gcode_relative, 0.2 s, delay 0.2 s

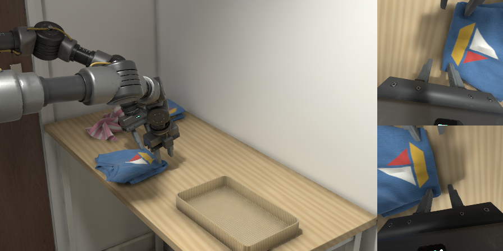R 692 -42 46, 25 24 -94, 97 1 26, 38. L 695 83 46, 25 -22 -94, -97 -1 -25, 38. Base. Camera -137 -1405 867, 51 76 -41, 83 -56 0

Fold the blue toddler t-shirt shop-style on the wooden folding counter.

T1 G91 G1 X3.1 Y0.2 Z3.5 A-0.3 B-2.7 C-0.4 S40.6
T2 G91 G1 X3.2 Y0.0 Z3.0 A0.9 B-2.6 C0.5 S40.9
